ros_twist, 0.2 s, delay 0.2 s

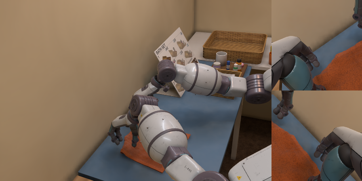R 837 -124 868, -1 0 -100, 95 31 -1, 53, tips 21 21 153, 30 94 155, 6 94 155. L 839 80 863, -1 1 -100, -100 9 1, 53, tips 22 -22 154, 30 -94 155, 6 -95 155. Camera 343 943 1693, 38 -77 -50, -91 -40 -8

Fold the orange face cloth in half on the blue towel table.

right_twist: {linear: {x: -0.091, y: 0.001, z: 0.032}, angular: {x: 0.03, y: -0.06, z: -0.48}}
right_gripper: {position: 0.053}
right_thumb: {thumb_x: 0.000, thumb_y: 0.000, thumb_z: 0.000}
right_index: {index_x: 0.000, index_y: 0.000, index_z: 0.000}
right_middle: {middle_x: 0.000, middle_y: 0.000, middle_z: 0.000}
left_twist: {linear: {x: -0.080, y: 0.013, z: 0.036}, angular: {x: 0.00, y: -0.05, z: 0.01}}
left_gripper: {position: 0.053}
left_thumb: {thumb_x: 0.000, thumb_y: 0.000, thumb_z: 0.000}
left_index: {index_x: 0.000, index_y: 0.000, index_z: 0.000}
left_middle: {middle_x: 0.000, middle_y: 0.000, middle_z: 0.000}
